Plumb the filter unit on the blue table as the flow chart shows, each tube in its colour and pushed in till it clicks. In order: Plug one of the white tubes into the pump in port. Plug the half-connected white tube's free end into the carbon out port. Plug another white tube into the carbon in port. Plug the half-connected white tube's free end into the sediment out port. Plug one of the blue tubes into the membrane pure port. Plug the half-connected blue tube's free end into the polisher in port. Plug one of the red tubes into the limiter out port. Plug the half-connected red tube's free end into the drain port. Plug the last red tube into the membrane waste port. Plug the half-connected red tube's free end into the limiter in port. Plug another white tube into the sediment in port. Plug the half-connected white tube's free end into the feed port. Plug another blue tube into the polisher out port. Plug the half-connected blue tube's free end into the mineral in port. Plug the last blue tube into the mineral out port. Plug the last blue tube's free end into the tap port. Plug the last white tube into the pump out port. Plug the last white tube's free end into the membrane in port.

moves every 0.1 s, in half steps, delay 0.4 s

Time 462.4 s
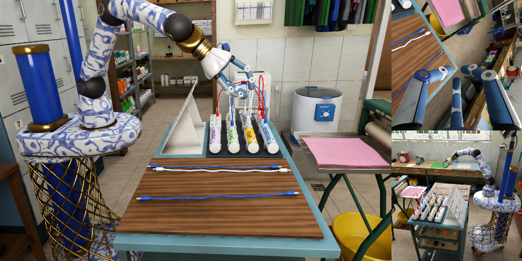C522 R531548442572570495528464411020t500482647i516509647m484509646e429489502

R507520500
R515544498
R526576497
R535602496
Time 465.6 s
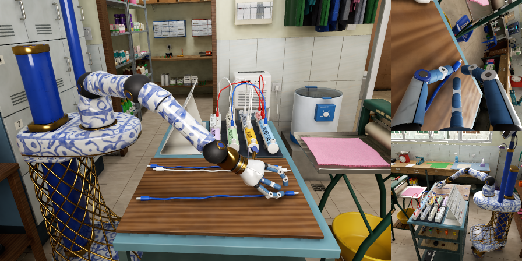C522 R561628439584555500527458413020t500482647i516509647m484509646e449550473

Rt500505500i495497500
R499504498t500504500i495497500m504497500
R499504498t500504500i495497499m504497500
R497504499t500504500i495497499
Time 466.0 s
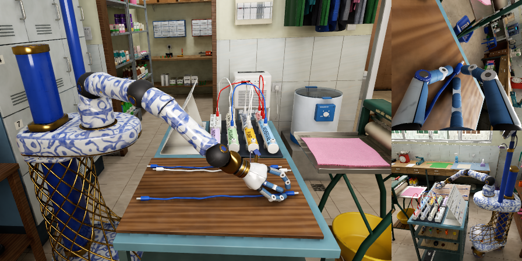C522 R564631439584554500527458413018t500484646i515509647m485509646e451555474

Rt500504500i495497500m504497500
Rt500505500i501500500
Rt500505500m505496500
Rt500506499i500500499m506496499
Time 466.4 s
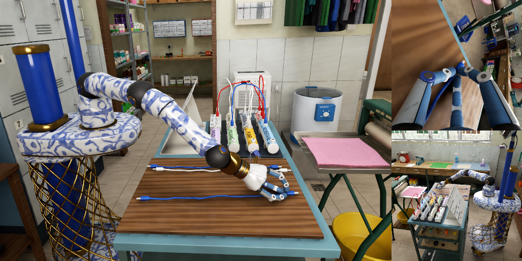C522 R563632439584554500527458413006t500490646i509505647m490507647e451556474

Rt500507496i492495496m508494495
R500502500t500517490i479488487m520486485
R500490500t500524484i472484479m528482476
R497474502499500503500t500519488i478487484m523485482
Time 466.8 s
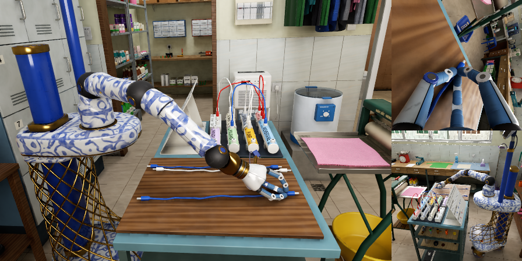C522 R563632439584554500527458413003t500492648i508505647m491507648e451555474

R491446505489496509500t500515491i485491490m518488487
R486426508477488516500
R481420511461480528500t500517491i486491490m520487486
R477422511448476537500t500517490i485490489m521486485
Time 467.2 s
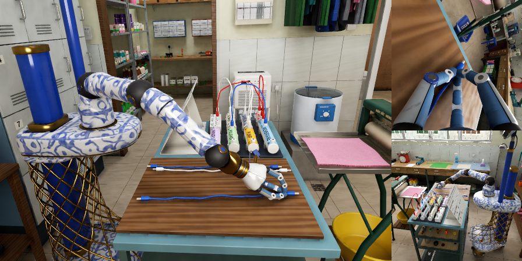C522 R563630439584554500527458413000t500493647i502502644m493506647e450555474

R475420512443474540500t500518489i484489488m522486484
R472416512441472541500t500519489i483489487m523485483
R469416511441470541500t500520488i482488486m523485482
R465414511438468541500t500520487i481488485m524484481
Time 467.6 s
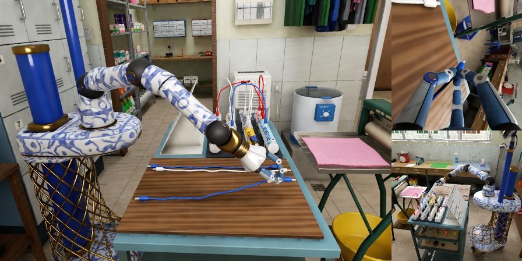C522 R560617440576565496542446427000t500493647i502502644m492506648e451538478

R460414512438468541500t500521487i480487484m525484480
R460414514440466540500t500522486i480487483m526483479
R460418523443462538500i479486482m527483478
R459420538445458537500t500523485i478486481m528482477
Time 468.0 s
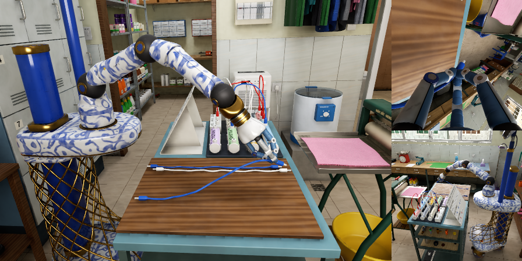C522 R553600442558579479570439464000t500493647i502502644m492506648e456521497

R465430562451450535500t500524484i477485480m529482476
R471442584459444533500i477485479m530481475
R475456605468440533500t500525483i476484478m530481474e453448562
R479470619476440530500t500526482i475484477m531480472
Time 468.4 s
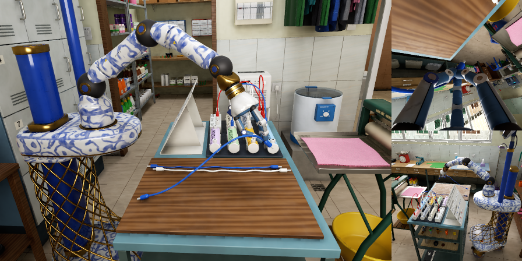C522 R544583446545580460588454510000t500493647i502502644m492506648e455508515

R484480627479440528500
R485488629482442529500
R486500631483446531500
R485514629481450532500t500525483i476484478m531481473
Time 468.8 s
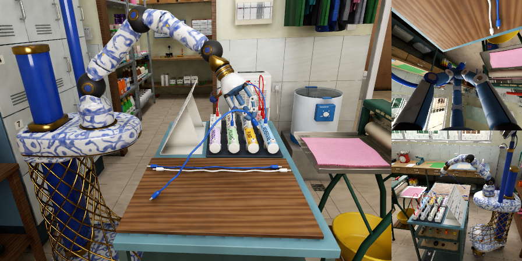C522 R538572464545578457582482554000t500493647i501502644m492506648e446496529

R486532626478456534500t500526482i475484477m531481472
R486548622475464536500m532481472
R490574606471472538500
R495592586469480539500e552568581
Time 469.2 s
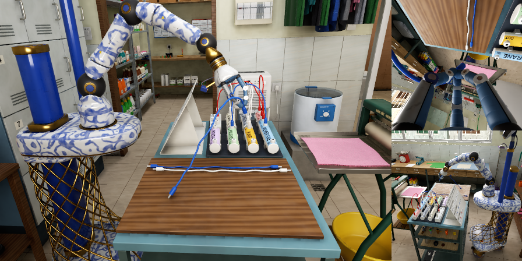C522 R535571490545582465555505583000t500493647i501502644m492506648e437489537

R500596556475490529500t500521487i481487484m526484480
R503588533485496518500t500515491i488491491m519488487
R503564512493498508500t500515492
R502542503m519488487
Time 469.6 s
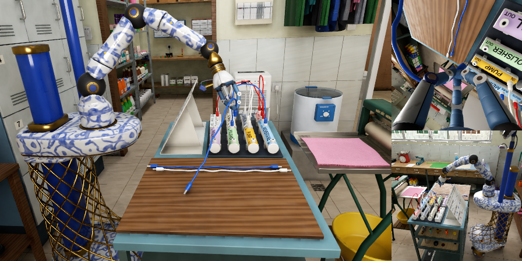C522 R532583514532585459529533590000t500493647i501502644m492506648e438493549

R499520503t500514493i490492493m517489489
R498506501t500514492
hold
Rm517489488
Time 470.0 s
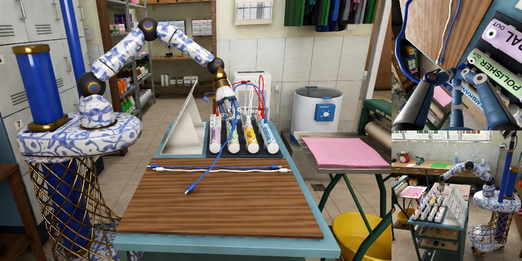C522 R533599519523584451521545587000t500493647i501502644m492506648e448505559

hold
R498502501500500496500
R493510504496500486500
R491516508492500479500
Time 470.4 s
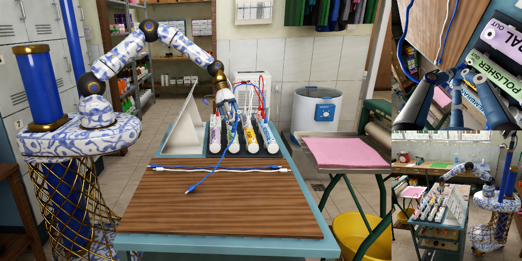C522 R533601520524584451521545587000t500493647i501503644m492506648e448507560

R489516509491500477500i488492491m518488487
R492516507495500480500t500515492
R499512503497500488500t500514492i489492492m517489488
R506512499
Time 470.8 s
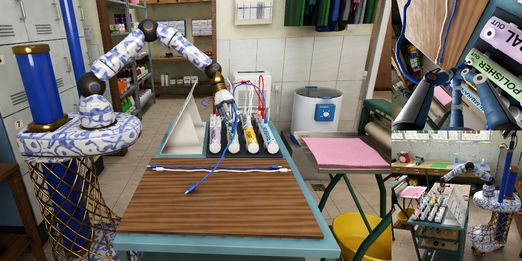C522 R532602520529582450524545586000t500493647i501503644m492506648e447507562

R509510499
R506510499
R502508499
R500506500
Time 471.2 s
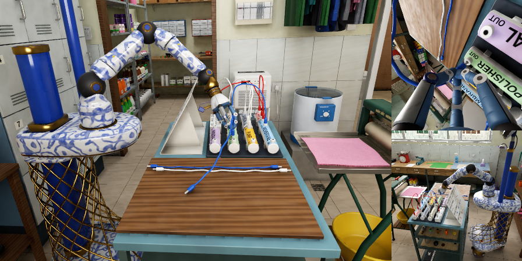C522 R531605521538576447529544585000t500493647i501503644m492506648e444509571

R498506501
R498506501t500516491i487491490m520487486
Rt500519489i484489488m523486483
Rt500521487i481488485m526484480
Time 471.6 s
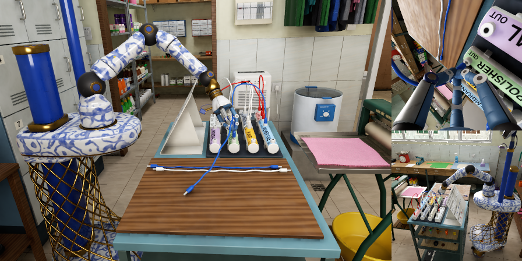C522 R532607521538576447529545585000t500493647i501502644m492506648e445511571

Rt500517490i486490490m521487485
Rt500513493i491493494m516490490
R500504500t500509496i496496498m511493494
R500510500t500508496i497497498m509494494
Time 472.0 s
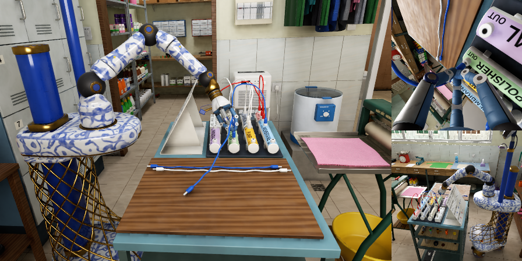C522 R532608521538576447529545585000t500493647i501502644m492506648e445511571

R498514501m510493494
R498514501t500510495i495496497m512492493
R499516503t500511494i495495496m513492492
R501518502t500509496i498497499m510494494
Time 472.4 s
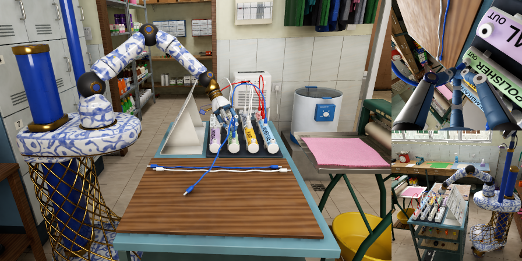C522 R532608521538576447529545585000t500492648i501502644m491506648e445511571

R500520500
R500522500
R500522500
R500524500
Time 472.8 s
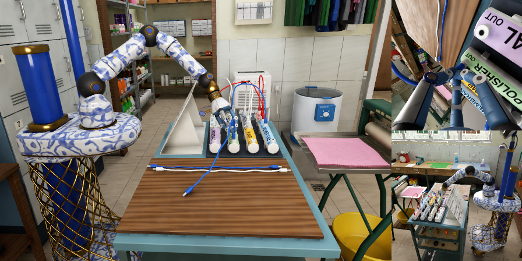C522 R532609522538576447529545585000t500492648i500501643m491505648e446513572

R503494498500500500500
hold
hold
hold
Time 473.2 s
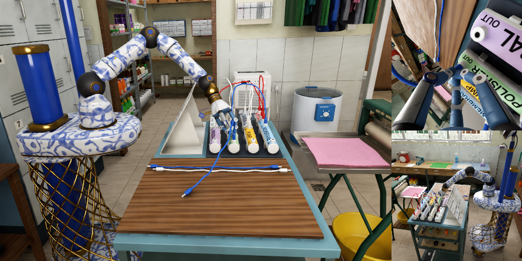C522 R531612522538575447529545584000t500491648i501502644m490505648e446514573

hold
hold
R502502499t500507496m510495495
Rt500501497i504501500m503498496
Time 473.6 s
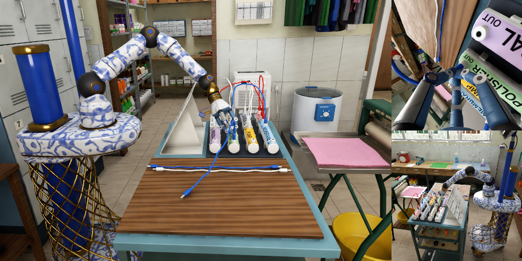C522 R532611522538575447529545584000t500492648i501502644m491505648e446514573

Rt500492498i513506502m495503498
Rt500488499i517508503m491505499
hold
hold
hold
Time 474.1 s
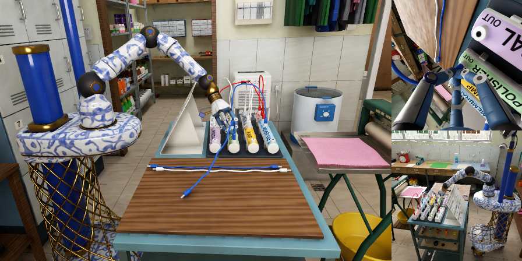C522 R532611522538576447529545584000t500491648i502502644m491505648e446514573

R498496501
R494490506
R487476517
R481456523499498503500t500502500i498499500m502499500
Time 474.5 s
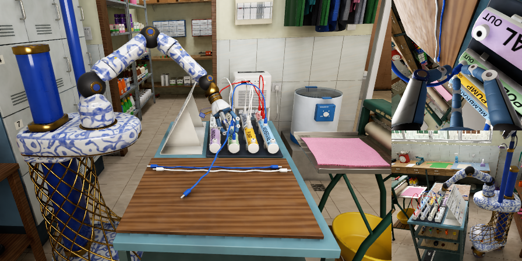C522 R532611522538576447529545584024t500480647i517510647m482510647e446514573

R480428514501490513500t500504499i494497498m505497498
R484406496502480524500t500502500i498499500m502499500
R484394465503468537500
R479398440503458549500
